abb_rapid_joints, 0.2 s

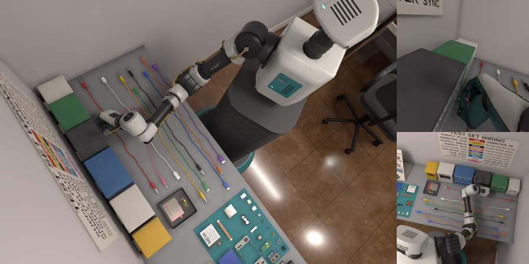R joints 18 25 80 -19 -87 116, 475 -537 38, 39 -16 -91, -38 -92 0, 0, tips 17 39 106, 20 51 107, 7 44 67, -10 41 60, -22 40 54. Torso joints 334. Base. Camera 661 -189 1118, -35 1 -94, -48 86 18
MoveAbsJ [18.0,24.9,79.7,-18.8,-86.7,115.5], vmax, fine, tool0;
g_MoveTo 0.0;
Set_thumb [17.2,39.0,105.6];
Set_index [19.8,51.0,107.0];
Set_middle [6.8,43.8,67.5];
Set_ring [-9.6,41.3,60.4];
Set_little [-21.6,40.4,54.3];
Set_torso [334.5];
Set_base [0.0,0.0,0.0];

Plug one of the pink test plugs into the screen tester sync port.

MoveAbsJ [18.2,25.4,79.9,-18.4,-86.9,115.2], vmax, fine, tool0;
Set_thumb [17.8,40.6,105.7];
Set_index [19.6,50.1,106.7];
Set_middle [6.8,44.2,67.0];
Set_ring [-9.6,41.4,60.3];
Set_little [-21.2,40.0,54.0];
Set_base [0.2,0.0,0.0];
